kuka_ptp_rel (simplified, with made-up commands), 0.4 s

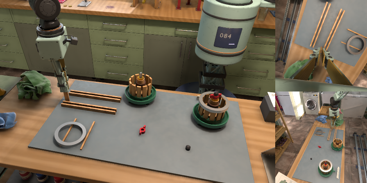R joints 49 63 74 0 44 28, 656 -720 97, 0 0 -100, 98 22 0, 6. Torso joints 149. Camera 1368 -293 687, -77 -12 -62, -17 99 1

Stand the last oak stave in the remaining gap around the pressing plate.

PTP_REL {A1 -0.26, A2 -2.24, A3 0.69, A4 -0.61, A5 1.62, A6 4.48}
GRIP(0.0)
